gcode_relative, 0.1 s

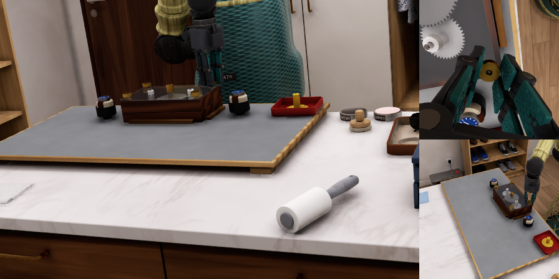R 652 72 121, 1 0 -100, -79 62 -1, 22. Camera 2530 615 540, -91 -28 -29, -25 96 -13

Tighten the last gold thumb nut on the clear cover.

G91 G1 X0.0 Y0.0 Z0.0 A0.0 B0.0 C0.0 S36.0
